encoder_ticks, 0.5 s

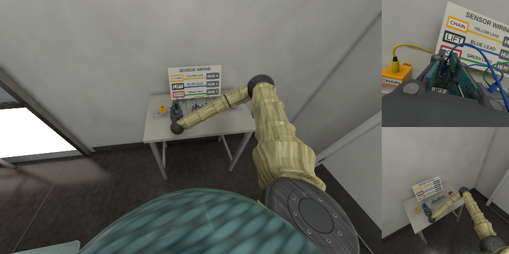R joints 91 43 55 112 -13 91 122, 846 -257 94, 95 -32 0, -32 -95 -1, 12. Torso joints 621. Base. Camera 122 -35 668, 61 -29 -74, -43 -90 0
3083,2541,2676,3319,1899,3078,3436,12,621,0,0,2048

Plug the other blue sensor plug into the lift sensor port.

3072,2537,2672,3310,1891,3078,3445,0,621,0,0,2048
